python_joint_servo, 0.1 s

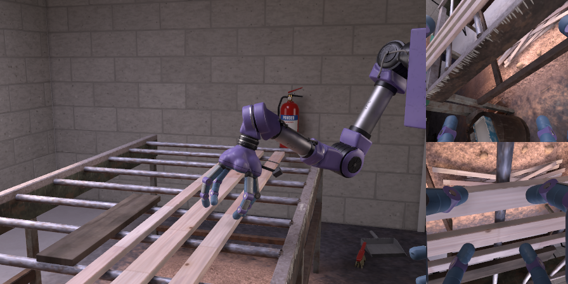R joints 23 8 96 47 -120 43, 678 -316 906, 37 -3 -93, 93 -3 37, 108, tips 0 -64 179, 64 0 179, 0 64 179, -64 0 179. L joints -2 38 94 105 -51 42, 649 333 902, 70 -59 -40, -65 -76 -2, 195, tips 0 110 179, 110 0 179, 0 -110 179, -110 0 179. Camera 1336 736 1323, -50 -85 -18, -86 51 -1
right.servo_j([0.405, 0.136, 1.672, 0.817, -2.094, 0.752])
right.gripper.move(0.108)
right.move_thumb(0.000, -0.064, 0.179)
right.move_index(0.064, 0.000, 0.179)
right.move_middle(0.000, 0.064, 0.179)
right.move_ring(-0.064, 0.000, 0.179)
left.servo_j([-0.034, 0.668, 1.649, 1.828, -0.897, 0.727])
left.gripper.move(0.195)
left.move_thumb(0.000, 0.110, 0.179)
left.move_index(0.110, 0.000, 0.179)
left.move_middle(0.000, -0.110, 0.179)
left.move_ring(-0.110, 0.000, 0.179)

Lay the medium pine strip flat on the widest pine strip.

right.servo_j([0.482, 0.132, 1.534, 0.873, -2.178, 0.787])
left.servo_j([-0.035, 0.668, 1.650, 1.828, -0.897, 0.728])
